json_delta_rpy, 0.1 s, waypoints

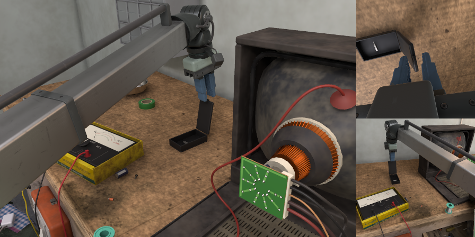R 497 -1098 137, 0 -18 -98, 0 -98 18, 22. Camera -160 -525 479, 73 -52 -43, -59 -80 -4

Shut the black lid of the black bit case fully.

{"arm": {"position": {"x": 0.1, "y": 12.9, "z": -13.9}, "rotation": {"roll": 5.4, "pitch": -0.1, "yaw": 0.3}}}
